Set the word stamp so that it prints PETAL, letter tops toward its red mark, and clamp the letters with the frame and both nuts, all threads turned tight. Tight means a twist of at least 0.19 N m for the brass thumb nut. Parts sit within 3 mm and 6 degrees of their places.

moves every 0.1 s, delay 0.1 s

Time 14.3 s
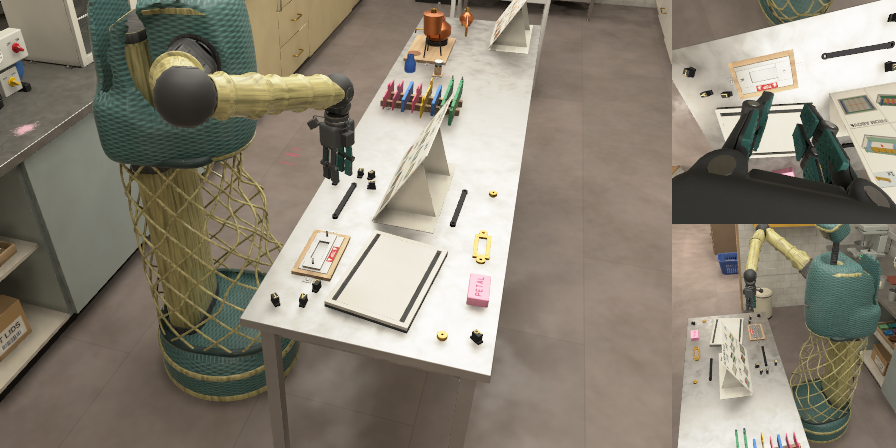C537 R498723600500600501580499560038e421630510

R480514455499537501500
R478515459499536501500
R478515464498534500500
R478515467498531500500
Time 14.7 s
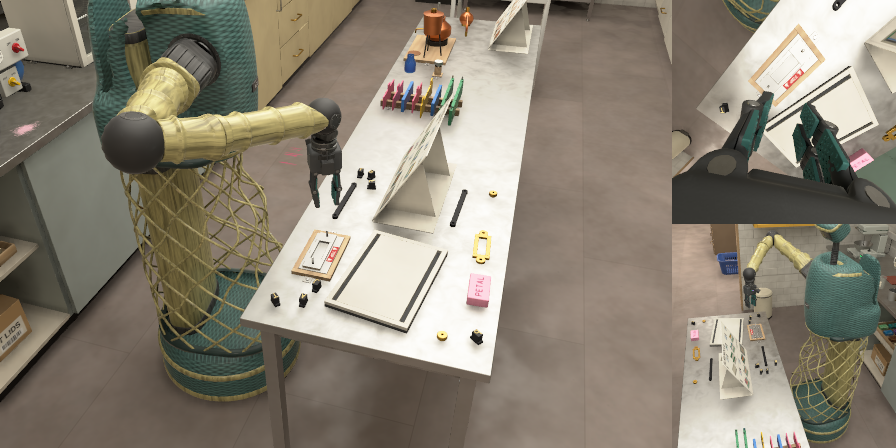C537 R490729583500600502599500514038e402646504

R477515470499530501500
R475516471499531501500e449559506
R474517470498531500500
R472519469498533501500
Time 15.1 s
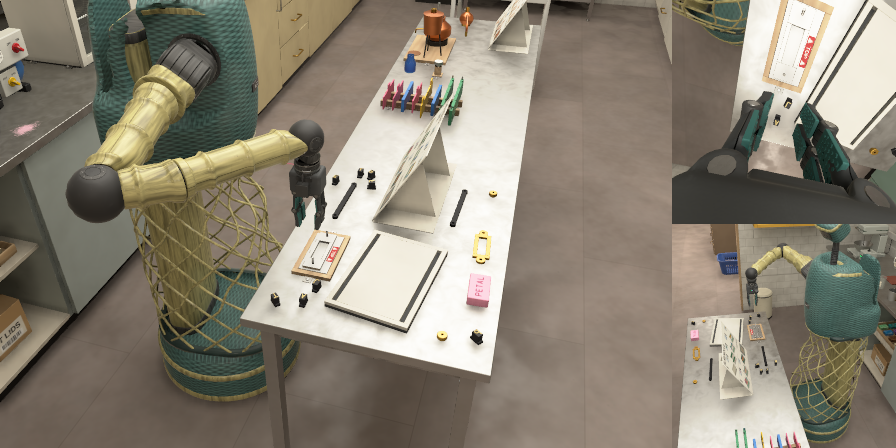C537 R481736569501600502595500468038e379674505

R470520470499534501500
R467522469499533501500
R464526468499530501500
R466527471499523500500
